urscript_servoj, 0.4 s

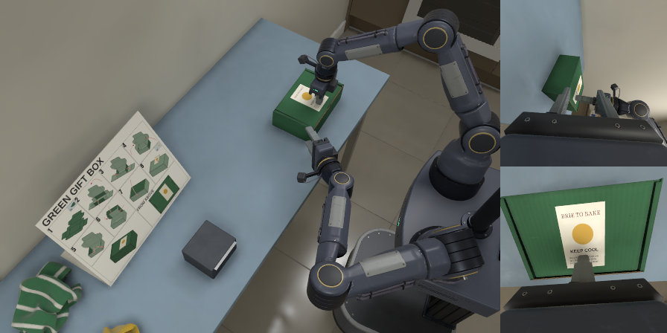R joints -5 42 -10 79 -16 59 13, 555 -243 90, 0 0 -100, -13 -99 0, 0. L joints 37 75 63 119 3 -31 1, 526 -46 137, 66 -72 -21, 15 -15 98, 50. Torso joints 517. Base. Camera 360 784 1284, 22 -48 -85, -91 -41 0
servoj([-0.0879, 0.7267, -0.1718, 1.3822, -0.2744, 1.0359, 0.2342]) # right
rq_move(255) # right
servoj([0.6462, 1.3115, 1.1050, 2.0749, 0.0443, -0.5484, 0.0172]) # left
rq_move(139) # left
set_torso([0.517])
set_base([0.000, 0.000, 0.0000])

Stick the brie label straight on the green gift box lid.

servoj([-0.0345, 0.6191, -0.1774, 1.3398, -0.2692, 1.1636, 0.1310]) # right
rq_move(204) # right
servoj([0.6462, 1.3101, 1.1058, 2.0770, 0.0451, -0.5500, 0.0174]) # left
set_base([0.000, 0.000, 0.0003])
